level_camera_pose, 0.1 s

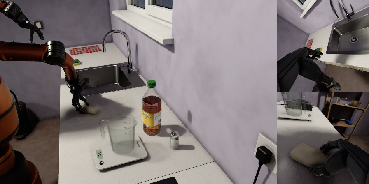R -333 660 1077, 59 79 -18, -29 0 -96, 52, tips 13 8 104, 20 72 105, 5 72 105, -8 34 55. L -642 311 1343, 0 100 0, -37 0 -93, 81, tips 13 10 103, 18 -89 104, 3 -89 105, -11 -90 102. Camera 681, -2 46 89, 100 4 0
R417665519559579482471500404052t500500500i500500500m500500500r500500500 L340578586500600500463500407081t500500500i500500500m500500500r500500500

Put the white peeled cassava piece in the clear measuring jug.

R417666519559579482471500404043t500505500i500495500m500495500 L339578586
